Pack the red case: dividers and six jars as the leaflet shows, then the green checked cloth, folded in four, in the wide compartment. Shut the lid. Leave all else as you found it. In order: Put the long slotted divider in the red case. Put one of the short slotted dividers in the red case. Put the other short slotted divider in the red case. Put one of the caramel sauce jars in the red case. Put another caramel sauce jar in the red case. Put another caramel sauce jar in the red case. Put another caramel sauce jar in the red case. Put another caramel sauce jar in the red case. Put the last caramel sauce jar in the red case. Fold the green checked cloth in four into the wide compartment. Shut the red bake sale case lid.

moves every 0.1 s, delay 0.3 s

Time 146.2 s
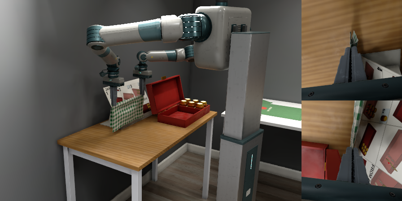C516 R487627743500600501416500555002e572554753 L445627678500600500416500555002e438521602

hold
hold
hold
R506507497 L505507497
R511516494e505514496 L510516494
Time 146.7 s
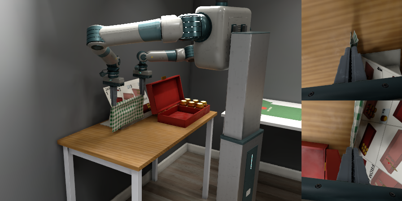C516 R487627743500600501416500555002e572554753 L445627678500600500416500555002e438521602

R519528489 L519528488
R525536484 L526536484
R531541480 L532540480
R535543477499500500500 L535542477
R537543476 L537542476e505525498
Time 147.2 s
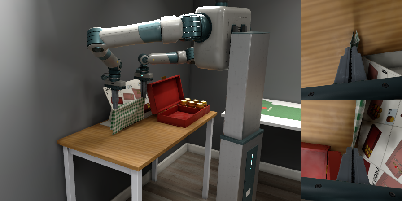C516 R490633741500600501416500555002e574558752 L448633676500600500416500555002e438523602

R538543476 L538543475
R538543476 L538543475
R538543476 L538543475
R538542475 L537542476
R537540476 L536540476
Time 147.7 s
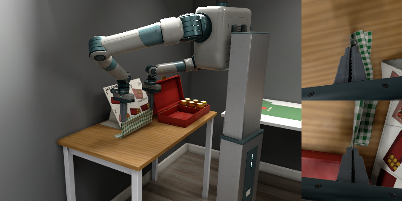C516 R504651732500600500416500555002e585569751 L462651667499600500416500555002e440534601

R533535478 L533535478
R529528481 L530528481
R524521485 L525520484e507517499
R521515487 L520515487
R513509492 L513508491
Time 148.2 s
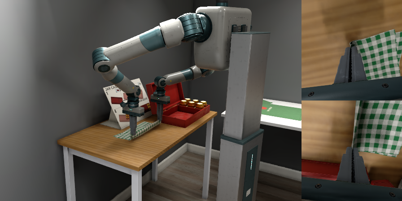C516 R519668722500600500416500555002e596578748 L477668657500600500416500555002e444547599

R508504495500500500533 L507504495500500500534
hold
hold
hold
R501498500 L501497500
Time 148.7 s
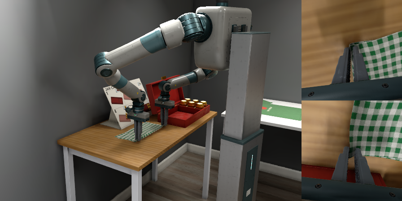C516 R525673718500600500416500555029e602582747 L483673653500600500416500555023e446553598

R501489500 L501489500
R501478499500501500500 L500478501500501500500
R503464494499506501500 L494464508501506499500
R506456487498513501503 L488456517502513499500
R508459476497523503500 L479459533503523497500e488461517
R508468468496531504500 L474468545504532496503e492463529
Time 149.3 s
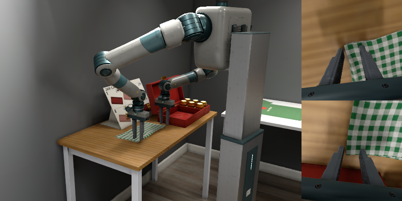C516 R525671718500600500416500555035e602581748 L483671653500600500416500555036e446551598

R505478462495538505500e515523482 L473476555504538494500
R499482460495540506503e511527475 L477480558504540494500
R492484460496541507500 L483482558503541493500
R485484462497541507500 L489483555503541493503
R479484464498542508500 L496483552502541492500
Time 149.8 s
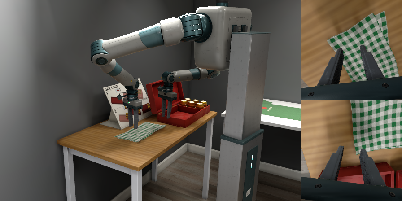C516 R527656709495600497438499579038e607583748 L474656666505600503439500579039e441537604

R473483468499542508503e481521465 L501483549502541492500
R469483472500542508500e470510475 L506483544501542492500
R465483477501541508500e459498486 L510483540500542492503
R464485483502539507500e454491491 L513484533499540493500
R465486488502536507500e453488492 L514485527498536494500
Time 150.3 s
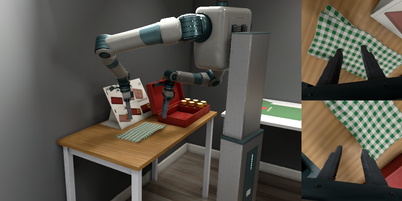C516 R521649694483599499493500600044e606594734 L469649689517599500492501600042e445533621

R471488493502529505500e459486495 L512488519498529495500
R479490496502521504500e468486499 L509491513499522497500
R489493497501512503500e480490501 L506494506499513498500
hold
hold
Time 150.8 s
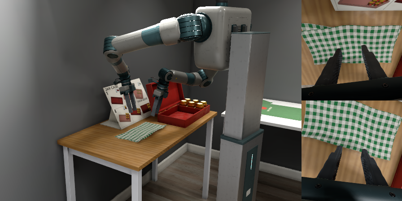C516 R506644687476596512545500589044e589592729 L473644703524596488545500589045e453535638

R501499500
R501500500500500500500
hold
hold
hold
R500499499 L500499499
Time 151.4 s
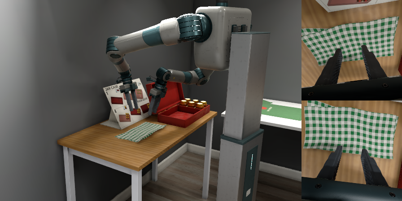C516 R503642686476596516555500584044e585590729 L475642705524596484555500584045e455535641

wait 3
R501507504e499494507 L501499499
R501517510e500490513
R501531519e506492515
R501540525
R502546528
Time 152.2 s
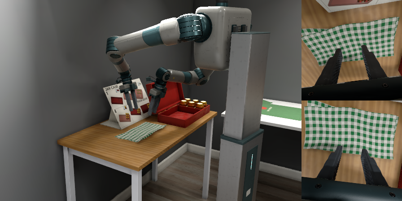C516 R503643686476596516555500584044e584589729 L474642705524596484555500584045e455535641

R502547527
R502544521
R502539515 L501499499
R501532507
R500526503
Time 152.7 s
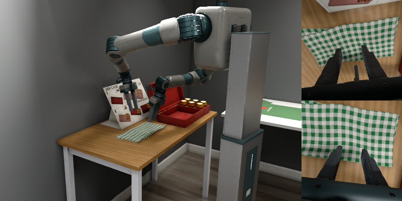C516 R503659696476596516555500584044e589589733 L474642705524596484555500584045e455535641

R500519500
R501515499
hold
R502504499
R504500499500502500500
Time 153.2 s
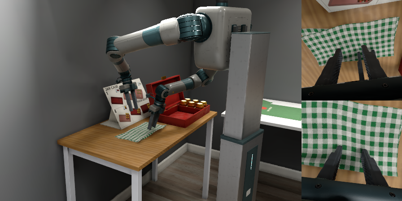C516 R503673700476596516555500584044e591591731 L474642705524596484555500584045e455535641

R507500497499503500500
R510500496499504501500
R511500495499504501500
R512500495499504501500
R511500495499504500500
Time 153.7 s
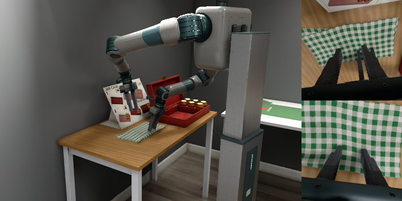C516 R504675699476596516556500583044e592592730 L474642705524596484555500584045e455535641

R508500497
R505498498
R503491499
R501483499
R499472496e494492508
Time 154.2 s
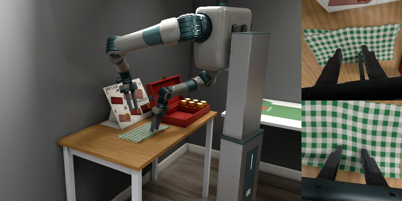C516 R508675698476596516560502580044e596594729 L474642705524596484555500584045e455535641

R497465492500499500500e489490508
R494457485501497500500
R492451480501496499500
R490447477501496499500e472486502
R491447477501496499500e465478507
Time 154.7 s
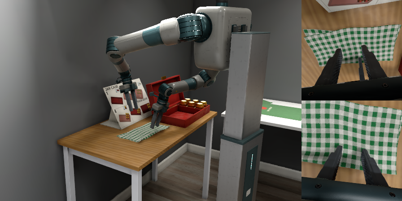C516 R508667697476596516560502580044e595592731 L474642705524596484555500584045e455535641

R493456480501497499500e466476509
R495467485501497499500e471477509
R498480491e481484506
Re490490504
hold
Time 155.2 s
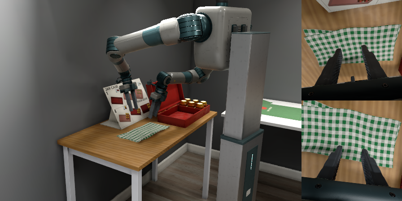C516 R504647688475596516556501583044e584586734 L474642704524596484555500584045e455535641

hold
hold
R501509498500501500500 L504508498500501500500
R502519497500502500500 L507519496500502500500
R504535494500504500500 L513535494500504500500
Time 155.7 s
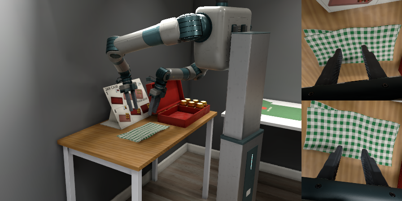C516 R503642686476596516555500584044e579582735 L474642705524596484555500584045e455535641

R506545493500505501500 L516545492500505501500
R507550493500505501500 L517549492500505501500
R506548494500504501500 L515548493500504501500
R504543496500503500500 L510543495501503500500
R503538497 L507538497
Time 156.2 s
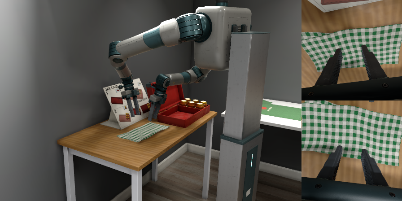C516 R504654684477596517558500581044e581586731 L478654703524596483558500581045e458541643

R502531499 L503531498
R501524499 L502524499
R501517500 L501517500
R501513499 L501512500
L501507500
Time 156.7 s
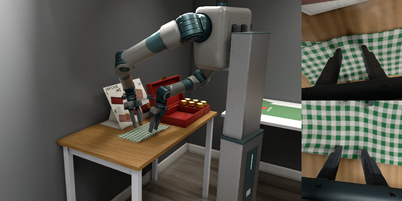C516 R505671683478596518561499579044e585592725 L481671701524596482561500579045e466554645

R500503499500500501490 L501503499500500501490
L500503499
R500501501500500500490 L500503500500500500490
R500501502500500500490 L499503500500500500490
R499501502500500500490 L499503500500500500490
